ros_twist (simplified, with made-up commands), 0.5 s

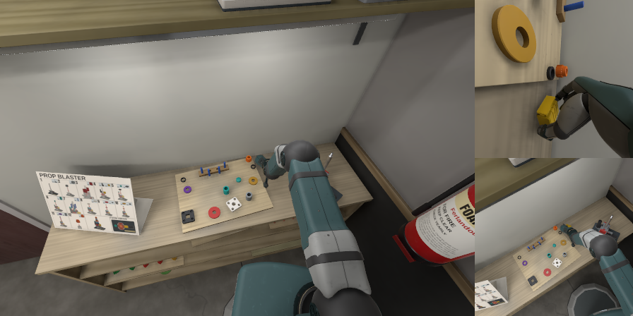R 727 158 18, 56 -37 -74, 55 84 0, 36, tips 15 12 124, 15 82 126, 6 44 74. Base. Head 11 51. Camera 15 187 927, 61 12 -78, 19 -98 0

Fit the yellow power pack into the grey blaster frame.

twist: {linear: {x: 0.000, y: 0.002, z: -0.001}, angular: {x: 0.00, y: 0.00, z: 0.00}}
gripper: {position: 0.028}
thumb: {thumb_x: 0.000, thumb_y: 0.010, thumb_z: 0.000}
index: {index_x: 0.000, index_y: -0.010, index_z: 0.000}
middle: {middle_x: 0.000, middle_y: 0.000, middle_z: 0.000}
cmd_vel: {linear: {x: 0.000, y: 0.000}, angular: {z: 0.000}}
head: {pan: 0.00, tilt: 0.00}
